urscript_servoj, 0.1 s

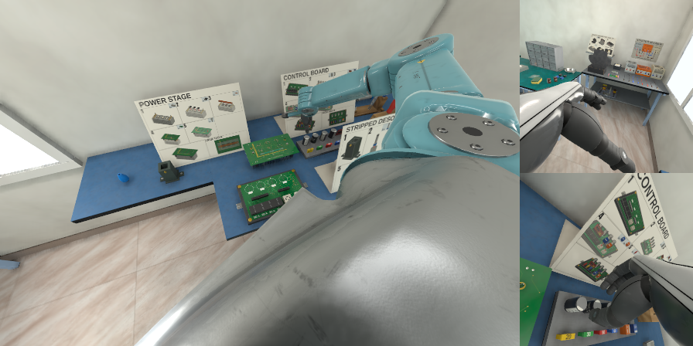R joints 85 77 -120 85 43 -58 88, 385 -629 913, -21 -14 -97, 56 -83 0, 38, tips 15 21 125, 21 73 125, 4 73 125. L joints 133 37 -134 142 66 -106 -148, 421 297 1184, 76 11 -64, 15 -99 0, 96, tips 15 12 123, 21 -106 124, 4 -106 125. Torso joints 403. Base. Head -44 56. Camera 90 -49 1448, 40 -38 -83, -69 -72 0
servoj([1.4890, 1.3369, -2.0890, 1.4881, 0.7535, -1.0116, 1.5373]) # right
rq_move(155) # right
set_thumb([0.015, 0.021, 0.125]) # right
set_index([0.021, 0.073, 0.125]) # right
set_middle([0.004, 0.073, 0.125]) # right
servoj([2.3268, 0.6395, -2.3307, 2.4696, 1.1497, -1.8549, -2.5855]) # left
rq_move(0) # left
set_thumb([0.015, 0.012, 0.123]) # left
set_index([0.021, -0.106, 0.124]) # left
set_middle([0.004, -0.106, 0.125]) # left
set_torso([0.403])
set_base([0.000, 0.000, 0.0000])
set_head([-0.7620, 0.9794])

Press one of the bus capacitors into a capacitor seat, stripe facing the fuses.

servoj([1.4345, 1.3651, -2.0773, 1.4893, 0.7306, -0.9007, 1.6803]) # right
rq_move(154) # right
set_base([0.000, 0.000, 0.0002])
